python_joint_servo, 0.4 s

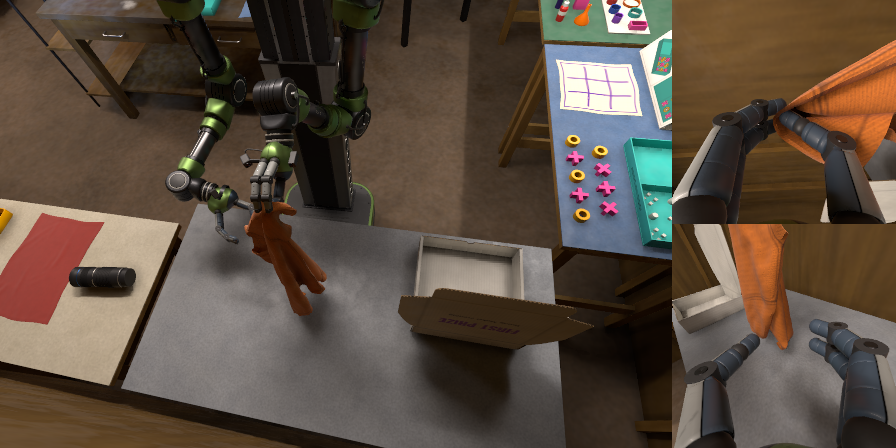R joints 11 -13 97 79 -97 3, 466 -73 1006, 67 70 -25, 72 -69 -1, 54, tips 0 -36 146, 12 36 147, -12 36 147. L joints -29 4 142 -28 -100 8, 558 96 1321, 100 0 0, 0 17 -99, 0, tips 0 4 141, 12 -6 144, -12 -5 144. Torso joints 763. Base. Camera 900 345 1943, -45 -15 -88, -15 98 -9
right.servo_j([0.198, -0.220, 1.696, 1.371, -1.699, 0.048])
right.gripper.move(0.054)
right.move_thumb(0.000, -0.036, 0.146)
right.move_index(0.012, 0.036, 0.147)
right.move_middle(-0.012, 0.036, 0.147)
left.servo_j([-0.498, 0.061, 2.470, -0.491, -1.738, 0.133])
left.gripper.move(0.000)
left.move_thumb(0.000, 0.004, 0.141)
left.move_index(0.012, -0.006, 0.144)
left.move_middle(-0.012, -0.005, 0.144)
torso.move(0.763)
base.move(0.000, 0.000, 0.000)

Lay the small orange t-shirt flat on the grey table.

right.servo_j([0.092, -0.002, 1.315, 1.352, -1.757, -0.150])
right.gripper.move(0.049)
right.move_thumb(0.000, -0.034, 0.145)
right.move_index(0.012, 0.033, 0.147)
right.move_middle(-0.012, 0.032, 0.147)
left.servo_j([-0.499, 0.060, 2.471, -0.491, -1.737, 0.133])
left.move_thumb(0.000, -0.013, 0.131)
left.move_index(0.012, 0.010, 0.136)
left.move_middle(-0.012, 0.010, 0.136)
